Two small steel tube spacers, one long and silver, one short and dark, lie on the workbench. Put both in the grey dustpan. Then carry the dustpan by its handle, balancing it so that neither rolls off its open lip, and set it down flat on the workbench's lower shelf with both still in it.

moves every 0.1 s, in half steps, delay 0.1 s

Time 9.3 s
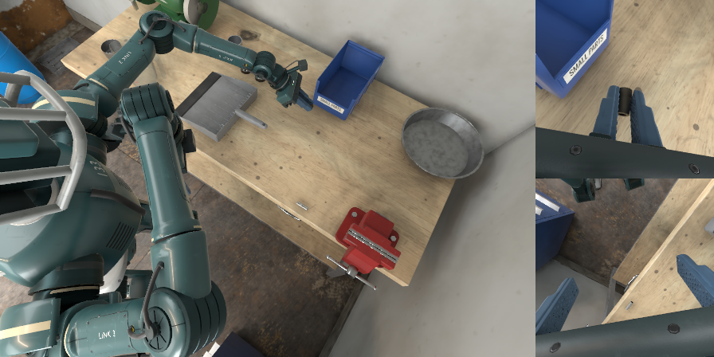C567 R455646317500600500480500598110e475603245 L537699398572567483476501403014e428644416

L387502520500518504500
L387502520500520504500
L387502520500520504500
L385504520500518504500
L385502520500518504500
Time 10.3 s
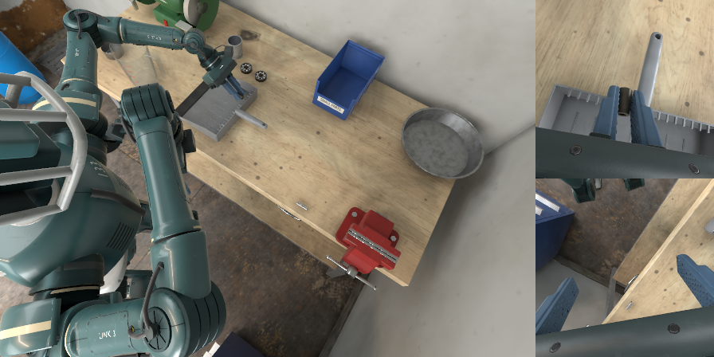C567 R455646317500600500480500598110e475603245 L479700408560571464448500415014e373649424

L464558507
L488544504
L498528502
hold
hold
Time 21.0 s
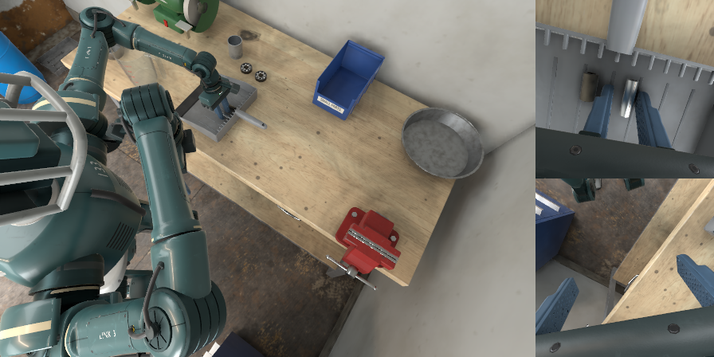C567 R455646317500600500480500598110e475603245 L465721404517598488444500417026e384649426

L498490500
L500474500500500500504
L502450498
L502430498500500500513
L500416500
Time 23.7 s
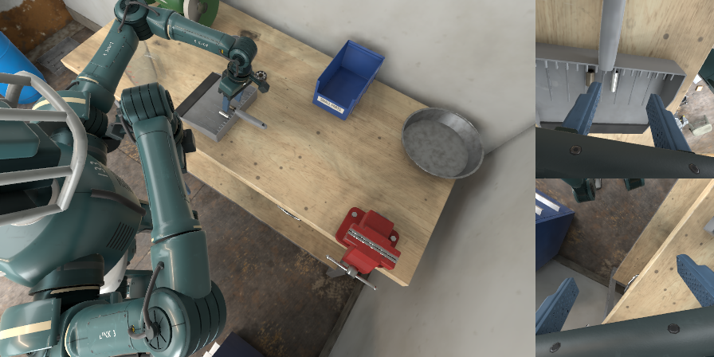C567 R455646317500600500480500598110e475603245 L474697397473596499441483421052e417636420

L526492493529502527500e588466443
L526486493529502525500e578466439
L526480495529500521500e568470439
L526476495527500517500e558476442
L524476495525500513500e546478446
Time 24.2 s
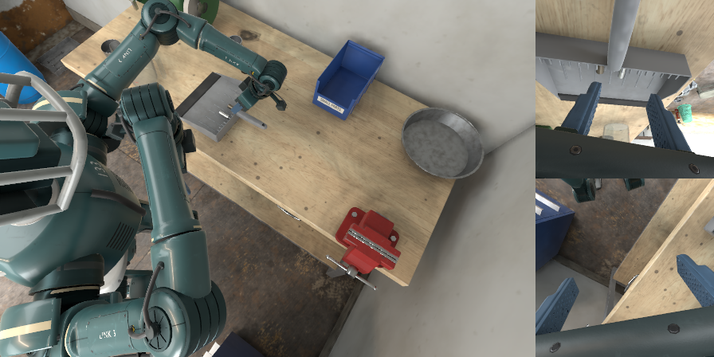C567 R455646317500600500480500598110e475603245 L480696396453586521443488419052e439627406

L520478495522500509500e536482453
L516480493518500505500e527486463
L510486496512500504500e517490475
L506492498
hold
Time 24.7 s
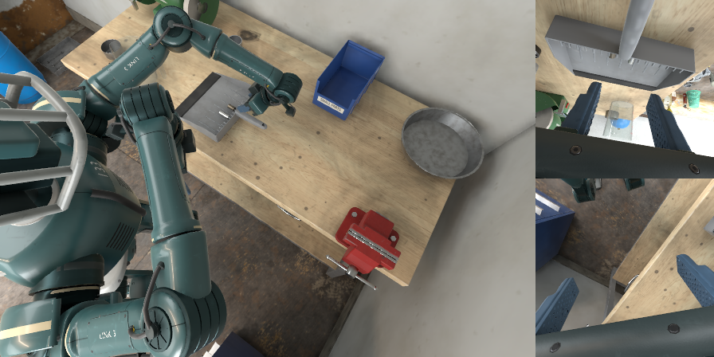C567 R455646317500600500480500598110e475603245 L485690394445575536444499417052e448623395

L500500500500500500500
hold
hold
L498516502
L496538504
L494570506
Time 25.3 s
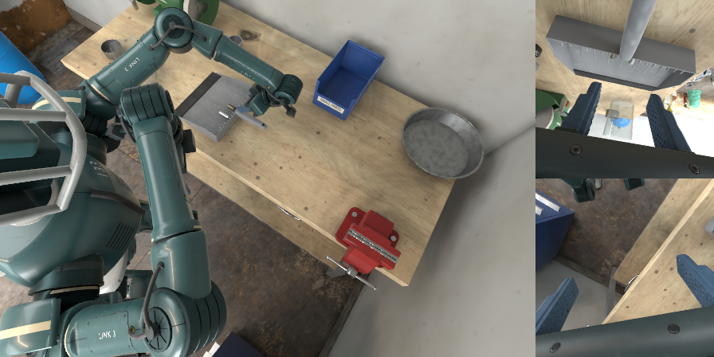C567 R455646317500600500480500598110e475603245 L485691394444574537444500417052e448624394

L492592508500502500497
L490600508
L488590508
L490570506
L492548506
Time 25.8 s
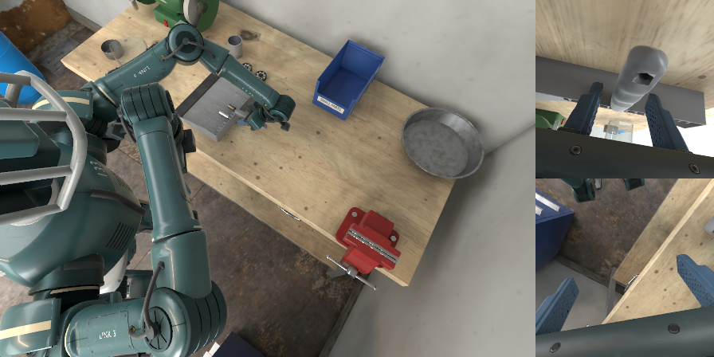C567 R455646317500600500480500598110e475603245 L483714396444574538444500417049e451635395

L496528502e500520504
L498516502e498518506
Le498514506
hold
hold
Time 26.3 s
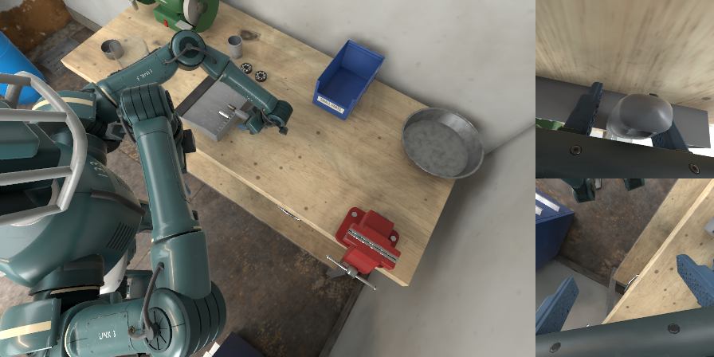C567 R455646317500600500480500598110e475603245 L482719397445575537443500418049e451640396

L498502502502500502460
L498502502502500502460
L498502502500500500460
L498502502500500500462
hold
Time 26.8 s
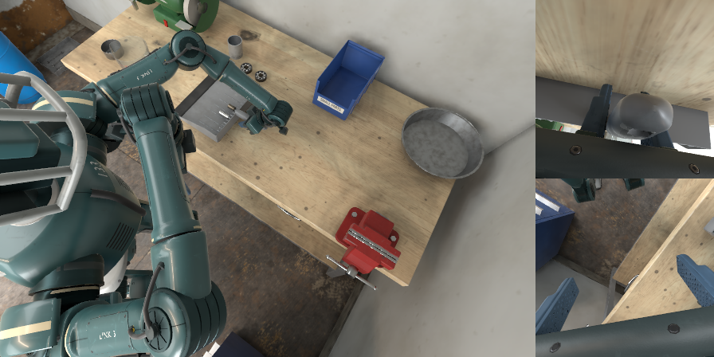C567 R455646317500600500480500598110e475603245 L482719397445575538443500418025e451640397

hold
L498500500
L498494500502500504500
L496484500504500506500
L498468502506500510500
L498458502508500512500
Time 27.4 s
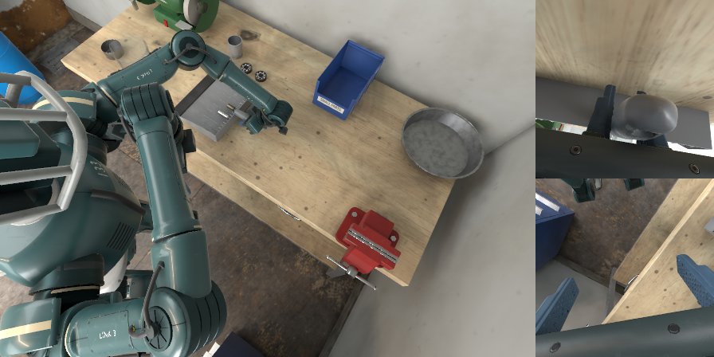C567 R455646317500600500480500598110e475603245 L482719397444574538443500418022e451640396

L498462500508500512500
L500472500506500510500
L500486500
L500494500502500504500
hold
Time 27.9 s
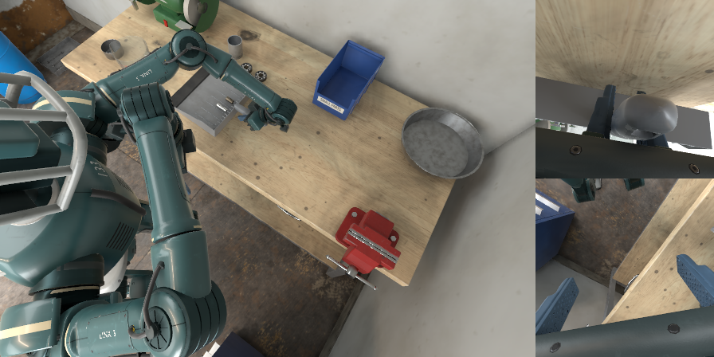C567 R455646317500600500480500598110e475603245 L482711397439568542443500418022e452638394

hold
L498500490502498502500
L495498476502494502500
L490498454502486502500
L487498434502480502500
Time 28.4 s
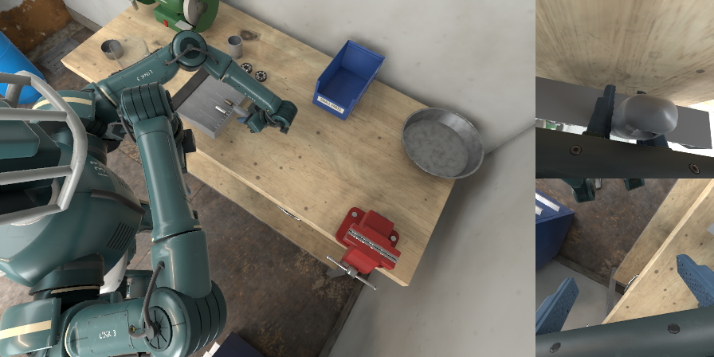C567 R455646317500600500480500598110e475603245 L481711394438567540446500416022e453638394

L485498411502474502500
L486498394500468502500e515502473
L488498388500464502500e521504467
L494496386500464502500
L498496388500464504500
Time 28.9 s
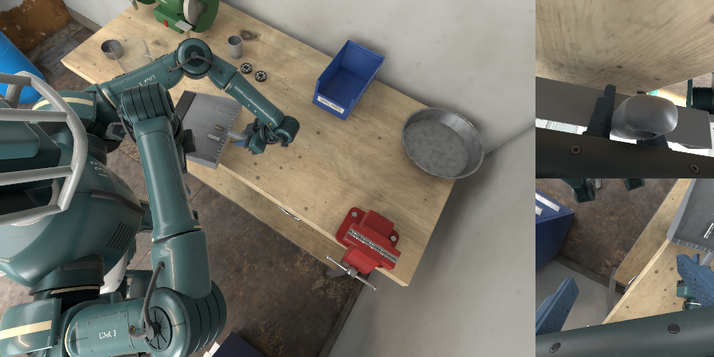C567 R455646317500600500480500598110e475603245 L478711369429567521472501404022e456639388

L502496390500464502500
L506496394500464502500
L510496396500464502500
L514496399500462502500
L518496403500462500500
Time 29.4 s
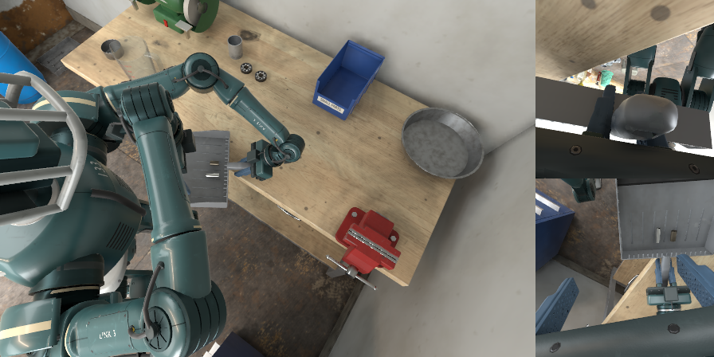C567 R455646317500600500480500598110e475603245 L479710341426567497505501400022e461642380

L520498407498464502500
L525498409498464502500e511508468
Re500500500 L527500413498462502500e511506470
L529502415500462500500
L531506419500464502500
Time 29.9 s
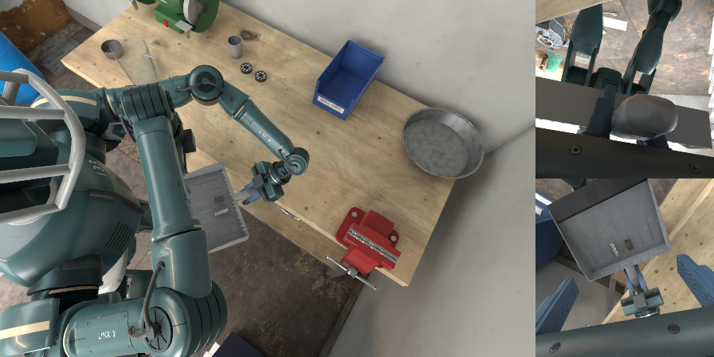C567 R455646317500600500480500598110e475602245 L485710317431567472539501408022e464644372

L533502421498464502500
L533506423498464500500
L535508427498462500500
L535510431498462502500
L535514433498464502500
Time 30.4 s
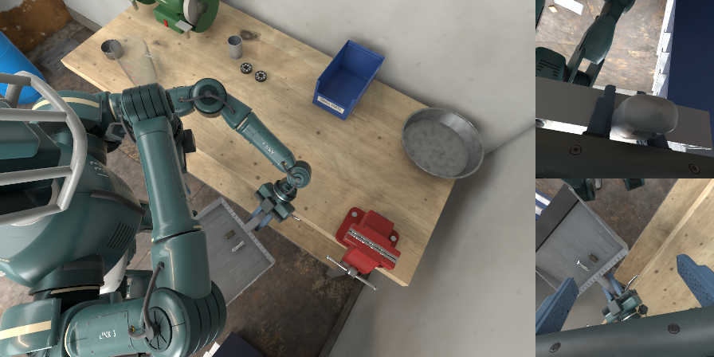C567 R455646317500600500480500598110e475603245 L494712297445567451568501426022e466648366

L536516435498464500500
L536520439498464500500
L536524443498462500500
L536528445498462500500
L534534449498464500500
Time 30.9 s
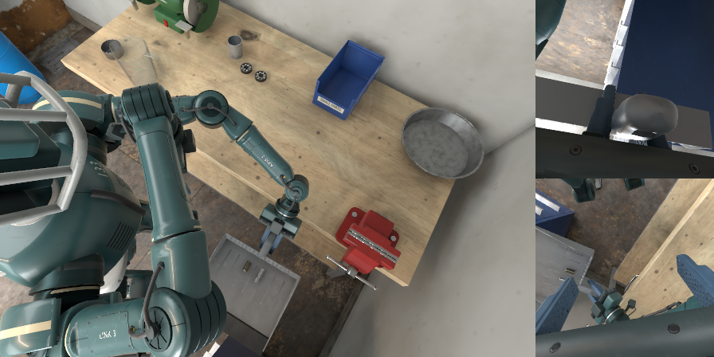C567 R455646317500600500480500598110e475603245 L502717282463568437587501450022e467652360

L532538453498464500500
L530544457498464500500
L529548461498464500500
L525554463498464498500
L521562467498464498500
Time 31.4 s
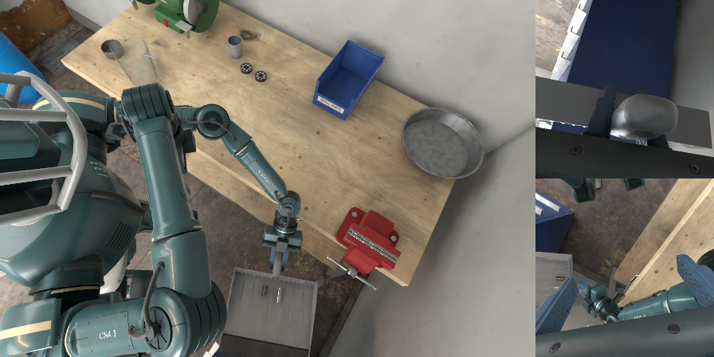C567 R455646317500600500480500598110e475603245 L511729269488568428599502486022e467658355

L515570471498464500500
L511578476498464500500
L507588480498464498500
L499598486498464498500
L492604490498466498500
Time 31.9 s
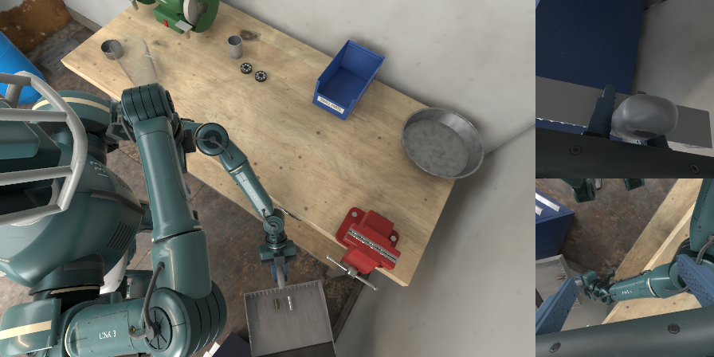C567 R455646317500600500480500598110e475603245 L515749262514568428598501520022e465669349

L486608495500468498500
L478608499500472498500
L476604505500474498500
L476590507498480498500
L478572507498484498500
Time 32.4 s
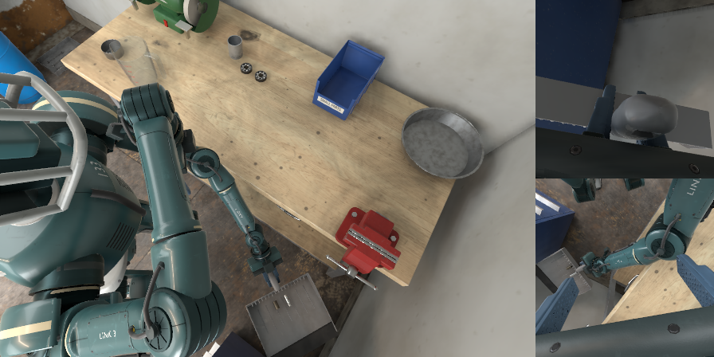C567 R455646317500600500480500598110e475603245 L511777261533568435589500546022e456688341

L482550503498490500500
L490530502500494500500
L496512502
hold
L498498498496500498500
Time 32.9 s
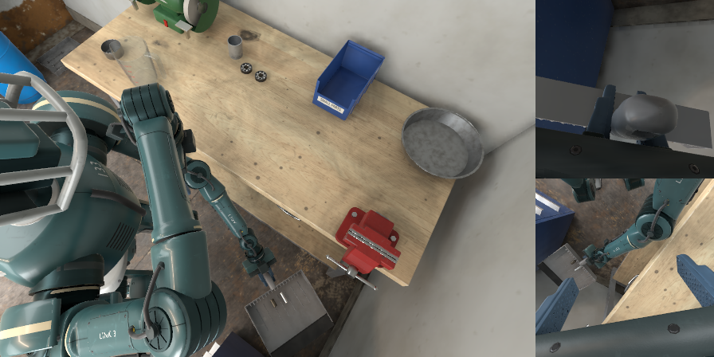C567 R455646317500600500480500598110e475603245 L508787262537569438586501552022e448698336

L498498498496500496500
L498498500
L500496500
hold
L500496500496500498500
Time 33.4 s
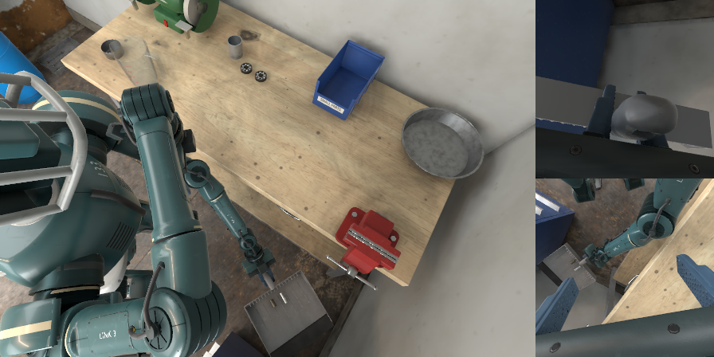C567 R455646317500600500480500598110e475603245 L508787262538568437586500552022e447699336

R500502500 L500498500
R500508500e500508500 L500506500e502506504
R500516500e500518500 L500514500e506512504
R500524500e500526500 L498524498e502524506
R500532500e500532500 L500530500e498536506
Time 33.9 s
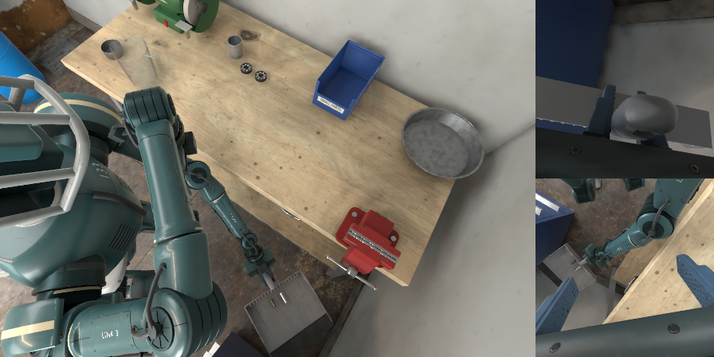C567 R455648317500600500480500598110e475605245 L508789262538567436586500552022e448700336

R498542500e500540500 L500538500e496544504
R500548500e502544500 L500546500e492552498
R500554500e504548500 L500554498e484558489
R500552500e502548500 L500550498e488556492
R500546500e500546500 L500544500498498498500e496550504
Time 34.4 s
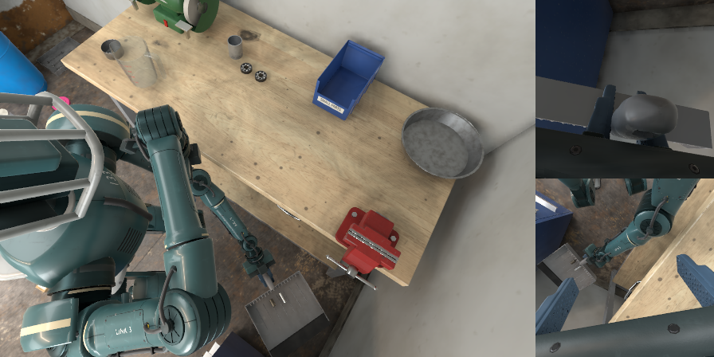C567 R455661316500600500480500598110e475615245 L508801262538567436586500552022e446712335

R500542502e500542500 L502538500e502544510
R500542500e500544500 L500540500e500544508
R498544500e500544500 L500542500e498546504
R498544500e500544500 L500542500e496548502
R500542500e500542500 L500540498e498546504
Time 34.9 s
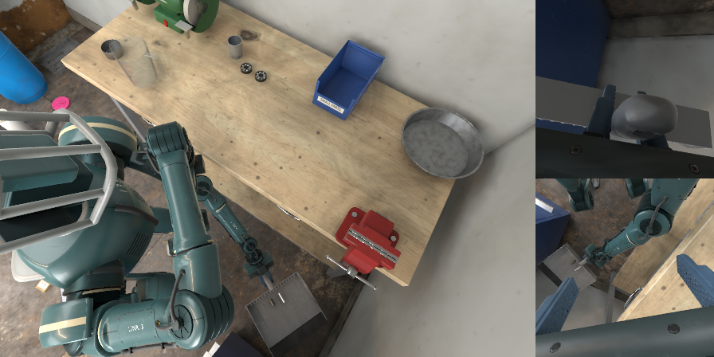C567 R455671316500600500480500598110e475627245 L508812262539567437585500552022e446724334

R500544500e500544500 L500540498e498546504
R500542500e500544500 L500540500e500546506
R500544500e500544500 L500542500e496548502
R500542500e500542500 L500540500e498546504
R500542500e500542500 L500538498e500544506
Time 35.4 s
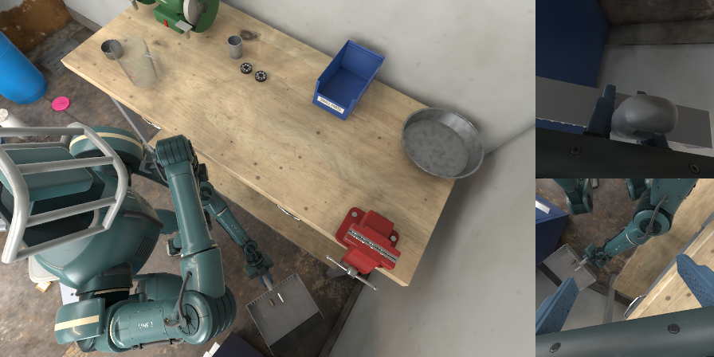C567 R455682317500600500480500598110e475638245 L508823262539567437585500552022e446735334

R500542500e500542500 L500540500e500546506
R500542500e500542500 L500540500e500546506
R500542500e500542500 L500542500e498546504
R498544500e500544500 L500542500e498546504
R498544500e500544500 L500542500e498546504
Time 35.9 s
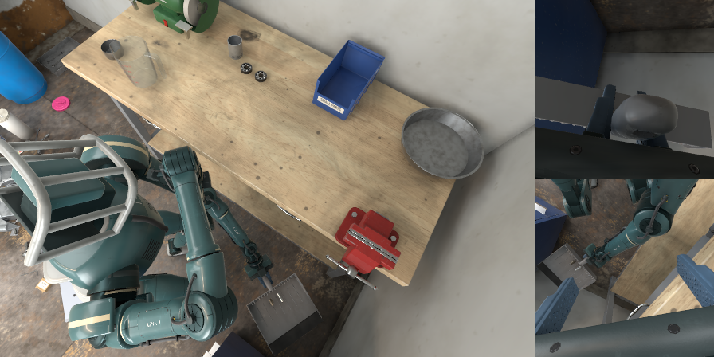C567 R455695316500600500480500598110e475650245 L508835262539567437585500552022e446746334

R500542500e500544500 L500540498e500546506
R500544500e500546500 L500540500e498548506
R500542500e500542500 L500540500e498546506
R500542502e500542500 L500538500e500544506
R500542502e500542500 L500540498e500544504
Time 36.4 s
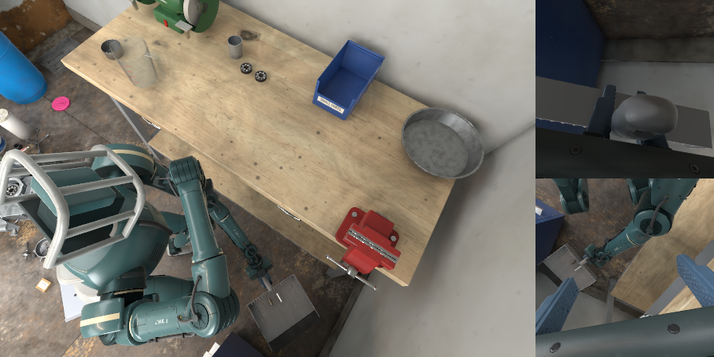C567 R455706316500600500480500598110e475661245 L508847262539567437585500552022e446758334

R500544500e500544500 L500540500e500546504
R500542500e500544500 L500540500e498546504
R500538500e500540500 L500536500e502542510
R498532500e496538500 L500530500e511536518
R498522500e496530500 L500520500e513526520
